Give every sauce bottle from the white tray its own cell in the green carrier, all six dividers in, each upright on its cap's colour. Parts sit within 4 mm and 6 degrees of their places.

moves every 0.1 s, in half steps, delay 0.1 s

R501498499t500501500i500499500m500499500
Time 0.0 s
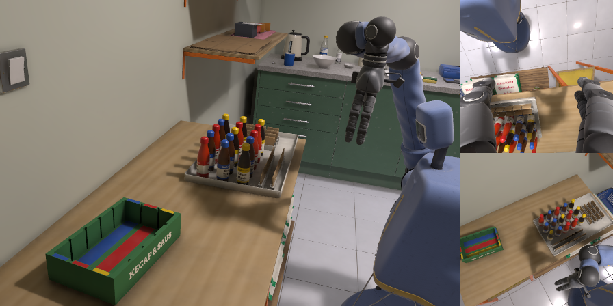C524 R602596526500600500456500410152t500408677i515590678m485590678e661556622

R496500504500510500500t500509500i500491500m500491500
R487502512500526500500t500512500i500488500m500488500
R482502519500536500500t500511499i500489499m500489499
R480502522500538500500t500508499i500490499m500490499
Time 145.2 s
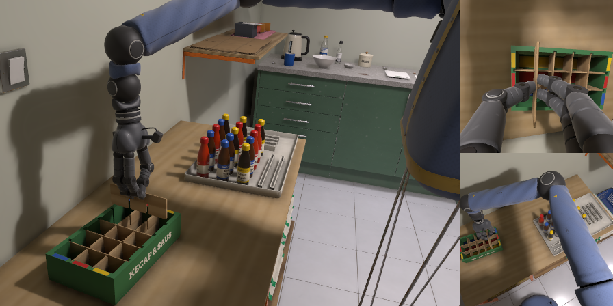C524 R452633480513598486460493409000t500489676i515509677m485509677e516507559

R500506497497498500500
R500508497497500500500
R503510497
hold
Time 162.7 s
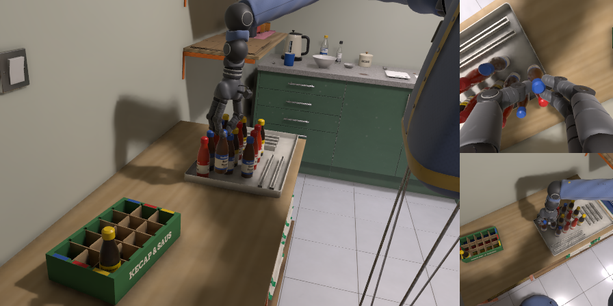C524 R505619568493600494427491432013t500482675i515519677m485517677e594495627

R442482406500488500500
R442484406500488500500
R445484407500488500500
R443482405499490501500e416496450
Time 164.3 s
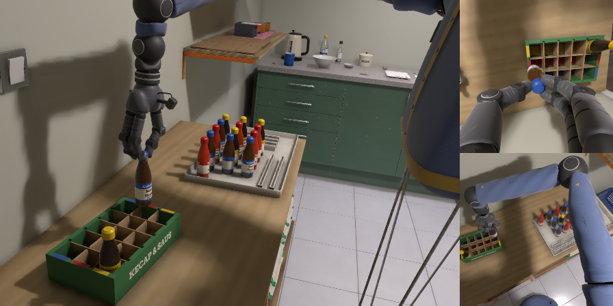C524 R452611489495600492450491414013t500482675i515519677m485517677e524491572

R442496406500492503500
R443496405500494503500
R443494405500494503500
R443496405500494500500
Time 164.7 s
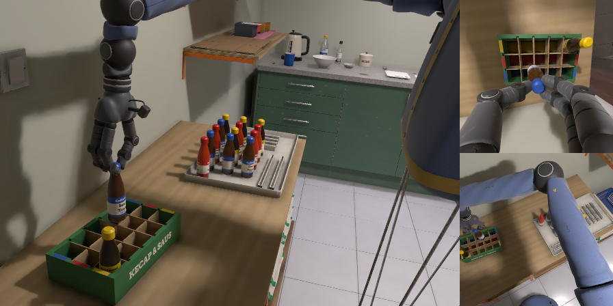C524 R439611470496600492455491411013t500482675i515519677m485517677e513493552

R442496406500494500500e462506387
R444496409500492503500
R455494424
R470496445500496503500
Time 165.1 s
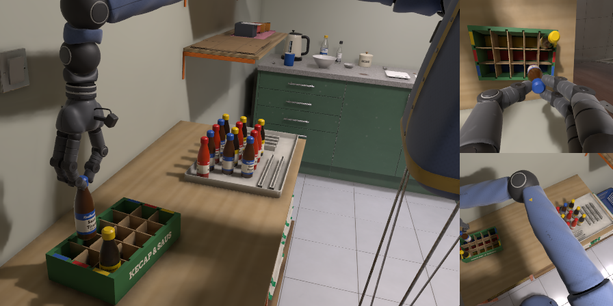C524 R426611450497600492459491409013t500482675i515519677m485517677e505494529

R485496473
hold
hold
hold
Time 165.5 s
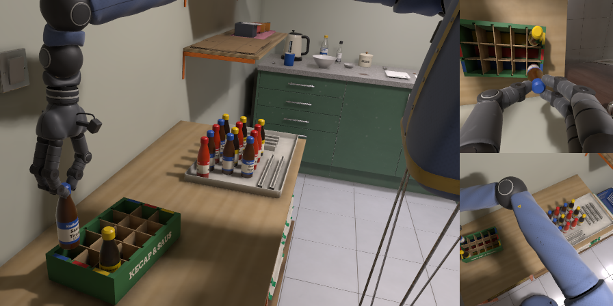C524 R421611443496600492461491408013t500482675i515519677m485517677e503495520

R501496499
hold
R501506499
R501520499499500499500
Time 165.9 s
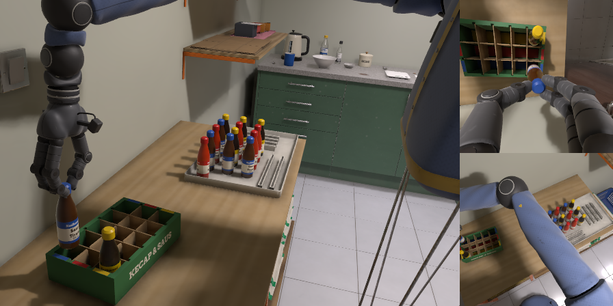C524 R421610443496600491461490408013t500482675i515519677m485517677e503495520

R501538499
R501552499
R501558499e496538484
R503556497t500525488i500478491
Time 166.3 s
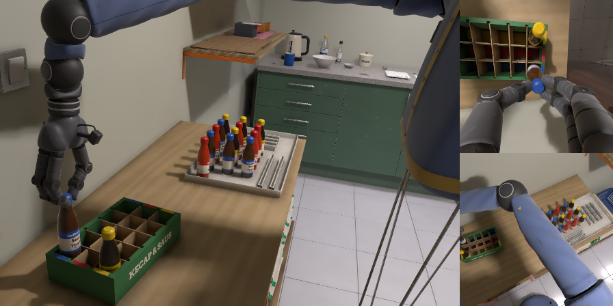C524 R421618443497600491461490408013t500482675i515519677m485517677e503500519

R503542497
R503528497
R503514497t500513495i500489496m500489496
R503504497t500501500i500499500m500499500
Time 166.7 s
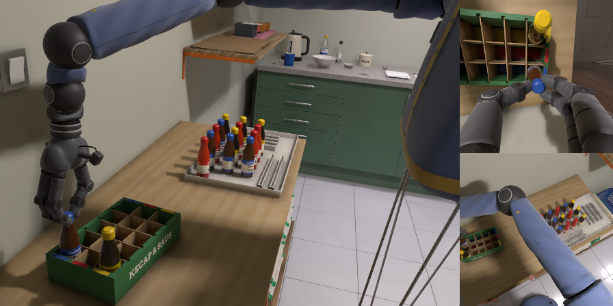C524 R421629443497600491461490408013t500482675i515519677m485517677e502506518

R501500499t500499500i500501500m500501500
Rt500498500i500503500m500503500
Rt500497500i500503500m500503500
hold
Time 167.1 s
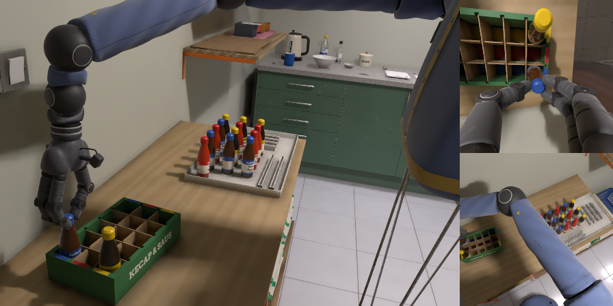C524 R421630443496599491461490408018t500480676i515521678m485519678e502507518

hold
R503472497
R506448503t500497500i500502500m500503500
R516442529500502500500t500496500m500504500
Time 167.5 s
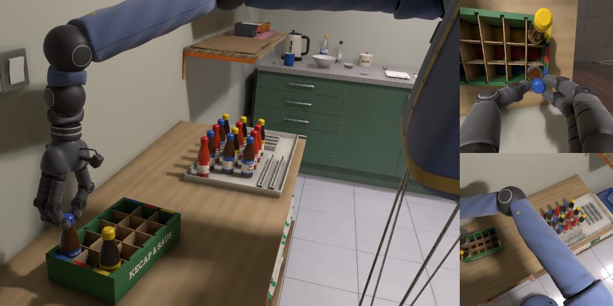C524 R421628443496599491461490408022t500478676i515523678m485521678e502506518

R530454555501506499500t500496500i500502500e510470560
R539472579501508499500
R547490590500508500500i500501500m500501500
R550502593499508499500
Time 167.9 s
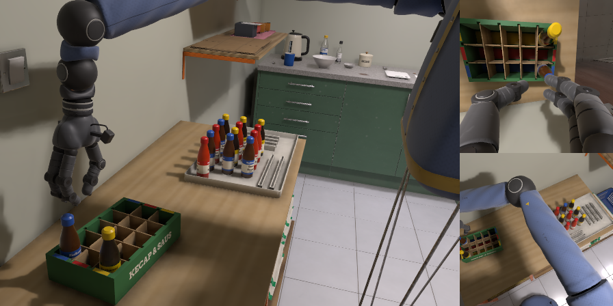C524 R426618453496600492458491410029t500473676i515525678m485525678e505499532

R550502593500508497500
R548502592501508499500
R547500590501508499500e537490586
R550500590501508499500e542488585
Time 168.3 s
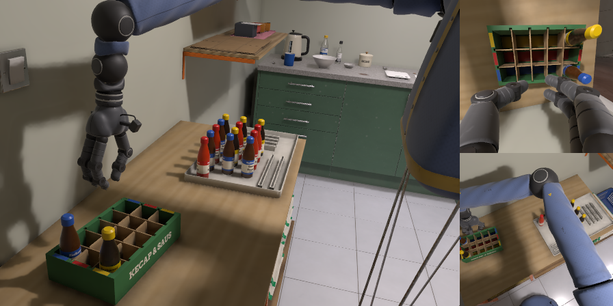C524 R437619474495600492452490413030t500473676i515526678m485526678e513500554

R548500592501510499500e546494586
R548502592499510499500e550500582
R546498592499508499500
R548500592501508499500
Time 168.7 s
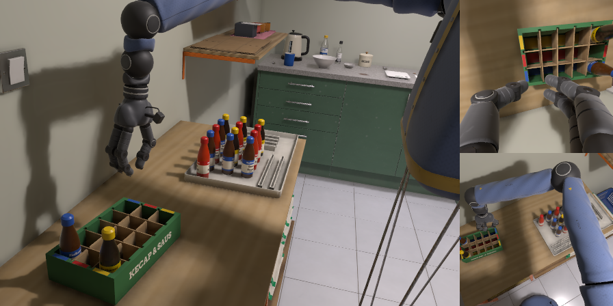C524 R448620494494599492446490416030t500473676i515526678m485526678e524497573

R548500592501508499500
R547500590501508499500e558498569
R547500590501510499500e559498565
R548500592501510499500e562502563
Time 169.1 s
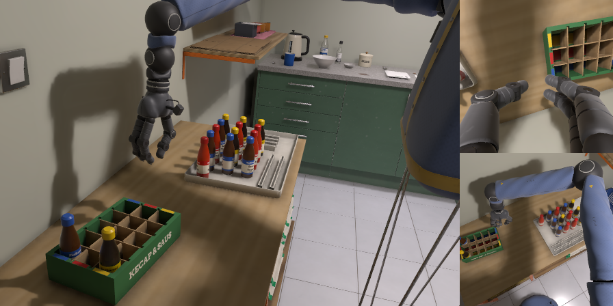C524 R458621515494600492442490419030t500473676i515526678m485526678e537497590

R550502593501508499500e568502566
R548498592500508500500e570498563
R547498590500508500500e571498557
R550502590501508499500e568506551
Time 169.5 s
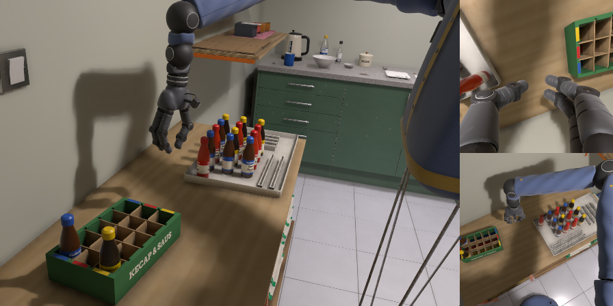C524 R468621535494600493436490424030t500473676i515526678m485526678e552496604

R548500592501508499500e572502553
R548498592501510499500e572498547
R550504590501510499500e571504543
R547500590500508500500e577506543
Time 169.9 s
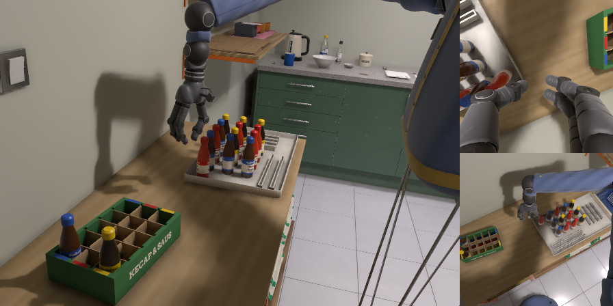C524 R479622556494600493431491428030t500473676i515526678m485526678e568495615

R544496588500508500500e571500537
R542502570501506499500e557506528
R527498549501504499500e540504519
R514498523e517504509
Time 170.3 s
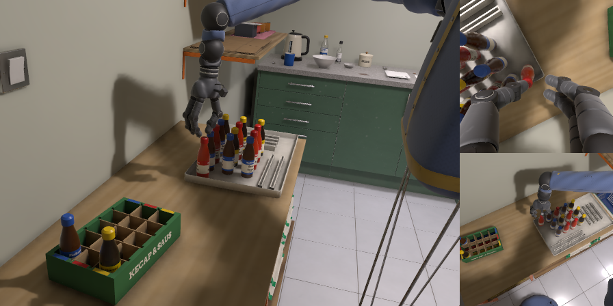C524 R488622574493600493427491432030t500473676i515526678m485526678e584495623

R506496506e507500504
R500496497501502501500
hold
hold
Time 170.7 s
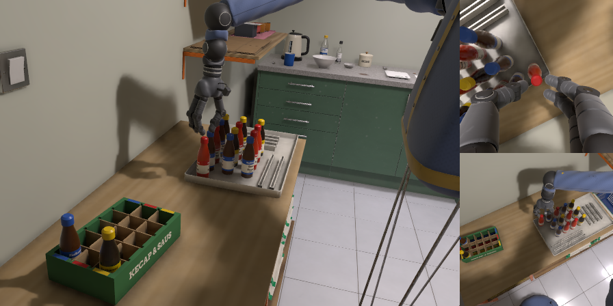C524 R490623578494600494426491433030t500473676i515526678m485526678e587496624

hold
hold
R502510496501498499500
R502524496t500503500i500496500m500496500
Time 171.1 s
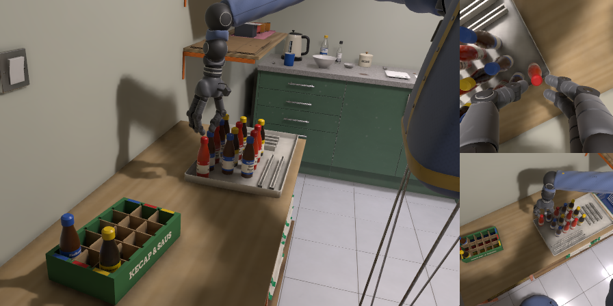C524 R490623578493600494426491433030t500473676i515526678m485526678e587496624

R500528497t500504500
R501524499i500496500m500496500
R501518499t500504500i500496500m500496500
R503514497t500504500i500496500m500496500
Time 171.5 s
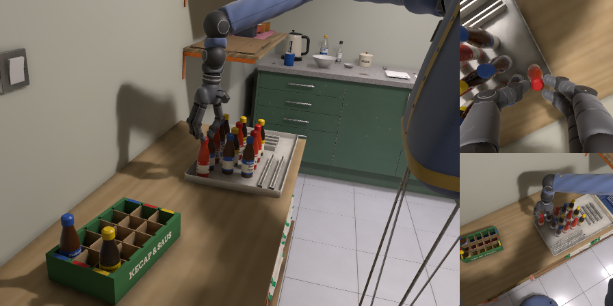C524 R490629578494600494427492433022t500477676i515522678m485522678e585499624

R503506497t500504500i500496500m500496500
Rt500499500i500501500m500501500
Rt500509496i500493497m500493497
R500500497t500519492i500485494m500485494
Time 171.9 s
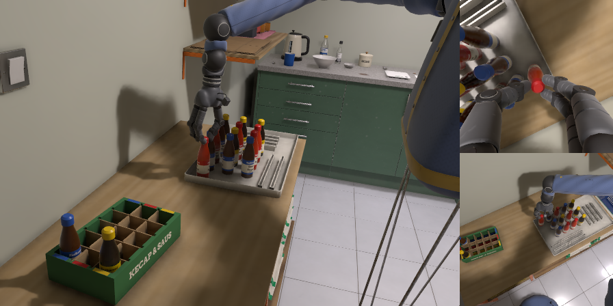C524 R490631578494600494427492433019t500479676i515520678m485520678e585500624

Rt500527487i500479491m500479491
Rt500525488
R503492497i500479492m500480492
R503472497
